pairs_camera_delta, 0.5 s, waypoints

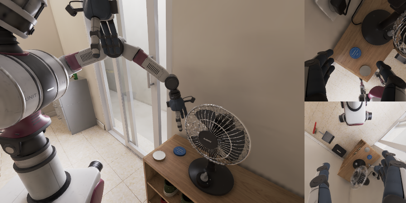R -152 -164 452, 5 92 39, 2 -39 92, 126, tips 0 -75 145, 23 74 147, 0 74 147, -23 74 147. L 162 112 781, 28 90 32, -28 40 -88, 108, tips 0 64 145, 23 -62 147, 0 -62 146, -23 -61 147. Camera 629, -5 -92 -39

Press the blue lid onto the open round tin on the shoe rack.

R: position x=+0 y=+0 z=+0 | L: position x=+0 y=+0 z=+0 rotation rx=+0.0 ry=+0.0 rz=-0.1 grip=+18 thumb thumb_x=+0 thumb_y=+8 thumb_z=+1 index index_x=+0 index_y=-35 index_z=-13 middle middle_x=+0 middle_y=-12 middle_z=+0 ring ring_x=+0 ring_y=-36 ring_z=-14
